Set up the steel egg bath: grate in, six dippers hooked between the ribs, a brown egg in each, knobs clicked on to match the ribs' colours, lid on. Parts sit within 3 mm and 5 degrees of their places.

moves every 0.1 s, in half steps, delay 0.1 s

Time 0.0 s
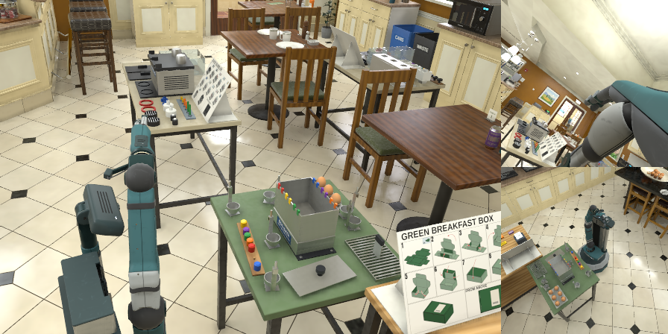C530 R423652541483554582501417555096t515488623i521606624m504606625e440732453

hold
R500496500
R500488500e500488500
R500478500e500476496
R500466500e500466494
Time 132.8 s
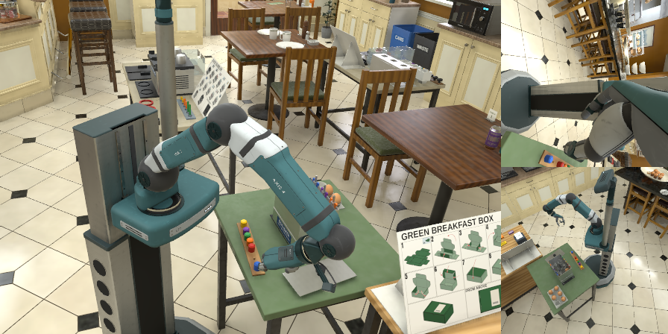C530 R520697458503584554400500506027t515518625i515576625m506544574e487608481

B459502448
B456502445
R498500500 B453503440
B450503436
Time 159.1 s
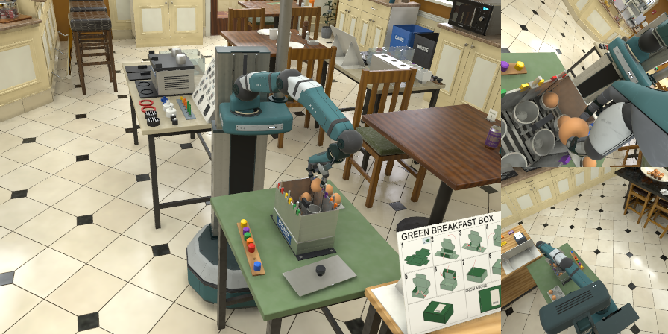C530 R567704576508599506441500581018t516524624i516570625m507545563e541633629

hold
R500522500
R500544502
R502562502
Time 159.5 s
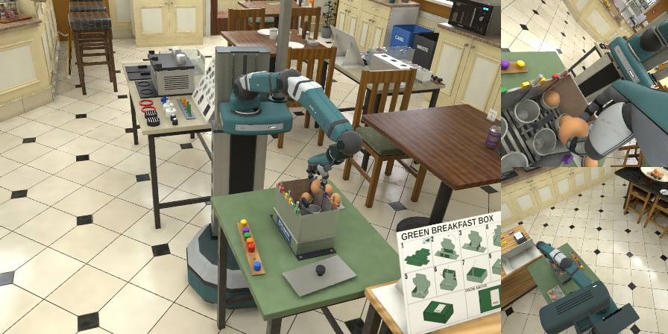C530 R567707576509599506441500581018t516524624i516570625m507545563e541634629

R502568500
R500570500
R498568500
R498554500
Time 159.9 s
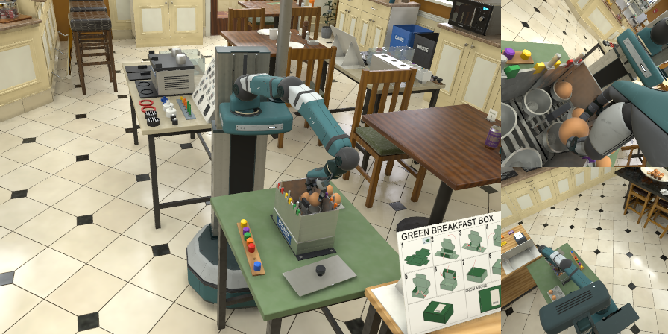C530 R567721576508599506441500580018t516524624i516570625m507545563e542640627

R500538500
R500528500
R500524500
R500514500
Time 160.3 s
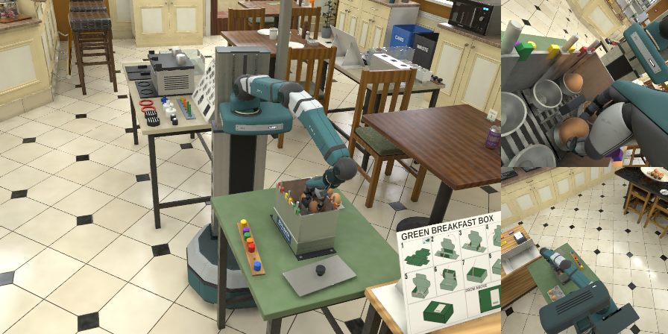C530 R567728576508599506441500580018t516524624i516570625m507545563e543645626

hold
hold
R500500500
Rt501508499i500492499
Rt500503500i500497500
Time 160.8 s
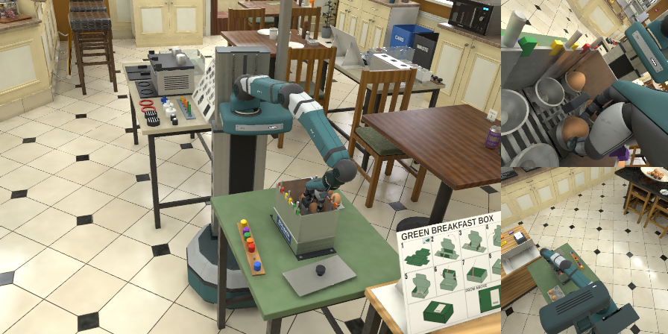C530 R567730576508599506441500580018t516524624i516570625m507545563e543646625

Rt500499500i500501500
Rt500497500i501503500
Rt500495500i500505500
hold
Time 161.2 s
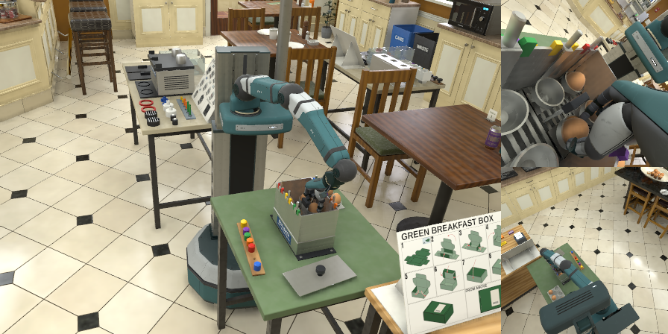C530 R567730576508599506441500580021t515522625i516572626m507545563e543646625

Rt500497500i500502500m500499503
Rm500499506
Rt500499500
Rm499500506
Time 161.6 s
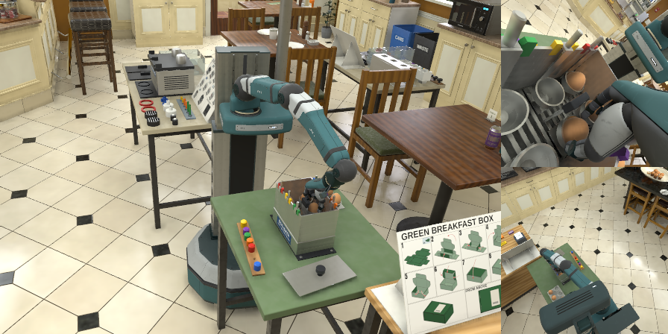C530 R567730576508599506441500580026t515519625i516576626m507544566e543646625

Rm499500505
Rm500499505
hold
hold
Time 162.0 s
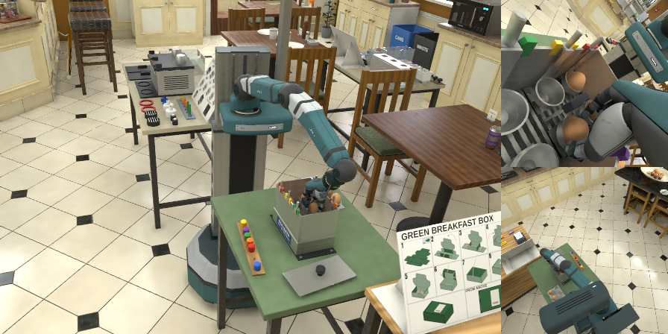C530 R567730576508599506441500580027t515518625i516576626m506544573e543646625

R500480500
R500456500
R500428500
R498410500
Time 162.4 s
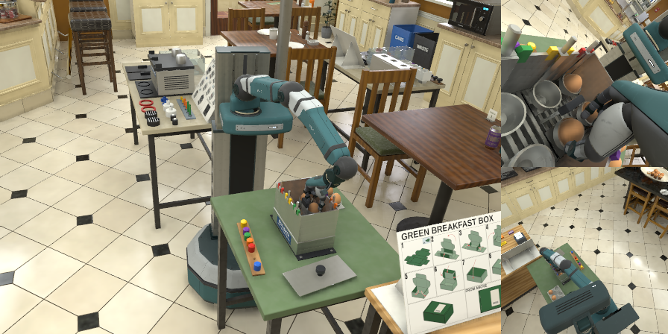C530 R567726576509599506441500580026t515518625i516576626m506543574e542643626

R500398500
R500392502500498498500
R504392508500488490500
R506400514500476480500
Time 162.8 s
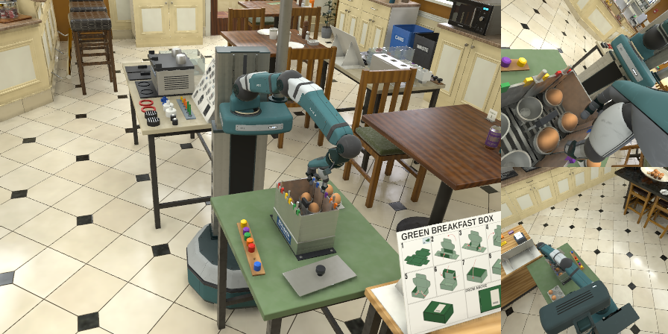C530 R567706576509599506440501580026t515518625i516576626m506543574e541633629

R511426522497464472500
R513458526495454466500
R515486526493448464500
R515504526493446466500
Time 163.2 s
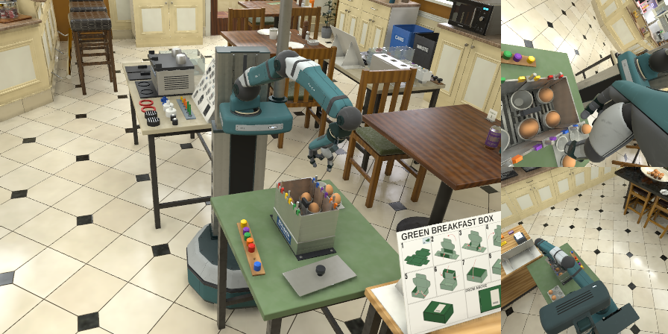C530 R570690580526596508424515563026t515518625i516576626m506543574e537617637

R515514526491446468500
R517520526489446470500
R517522526489444470500
R517522524489444474500
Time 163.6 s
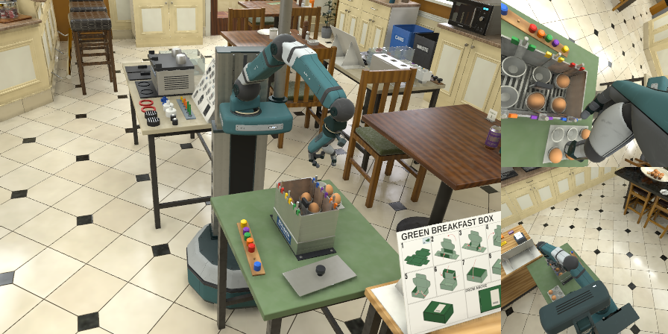C530 R574692586544588517412538529026t515518625i516576626m506543574e534606646

R519522524487442476500
R519522524485442476500
R519520524485442478500
R519520524486442482500
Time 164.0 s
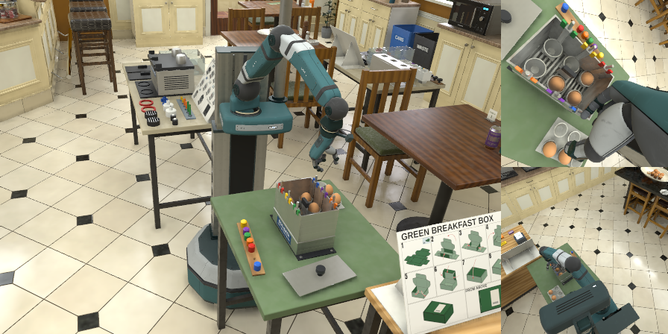C530 R578697592550582529417555488026t515518625i516576626m506543574e532600652

R521520524484442482500
R521520526482442484500
R519518526482442486500
R519518526482440488500
